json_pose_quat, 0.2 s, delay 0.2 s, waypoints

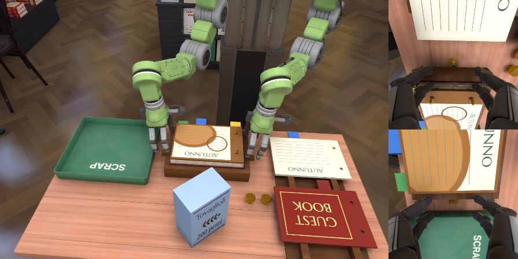R 428 -299 911, 0 12 -99, 100 5 0, 80, tips 18 -48 146, 18 48 147, -18 48 147, -18 -48 147. L 418 0 909, 0 -12 -99, 100 3 0, 80, tips 18 48 147, 18 -48 147, -18 -48 146, -18 48 147. Base. Camera 1090 -114 1609, -71 -9 -69, -12 99 0
{"right": {"position": [0.428, -0.299, 0.911], "rotation": [0.042, -0.690, -0.722, -0.041], "gripper": 0.080, "thumb": [0.018, -0.048, 0.146], "index": [0.018, 0.048, 0.147], "middle": [-0.018, 0.048, 0.147], "ring": [-0.018, -0.048, 0.147]}, "left": {"position": [0.418, 0.000, 0.909], "rotation": [0.043, 0.693, 0.718, -0.042], "gripper": 0.080, "thumb": [0.018, 0.048, 0.147], "index": [0.018, -0.048, 0.147], "middle": [-0.018, -0.048, 0.146], "ring": [-0.018, 0.048, 0.147]}, "base": [0.000, 0.000, 0.000]}

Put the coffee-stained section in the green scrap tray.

{"right": {"position": [0.428, -0.294, 0.907], "rotation": [0.043, -0.689, -0.722, -0.045]}, "left": {"position": [0.419, -0.005, 0.906], "rotation": [0.042, 0.693, 0.719, -0.043], "index": [0.018, -0.049, 0.147]}}
